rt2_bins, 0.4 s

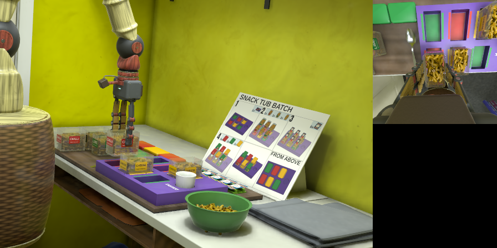R 447 22 912, 1 0 -100, 1 -100 0, 52. Base. Camera -464 -1613 1314, 56 81 -18, 83 -56 9

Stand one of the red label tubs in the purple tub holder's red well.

0 130 129 107 128 128 128 176 128 128 128
